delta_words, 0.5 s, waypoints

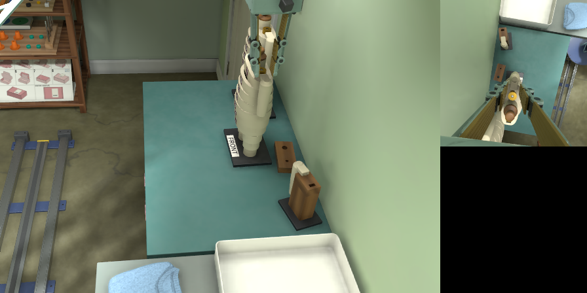R 160 665 1072, 3 100 0, -99 3 -17, 34. Base. Camera 1010, 4 66 75, 100 -7 0

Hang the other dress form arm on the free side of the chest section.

R right 47 down 4 near 68 tipnear 2 ccw 7 B500500500
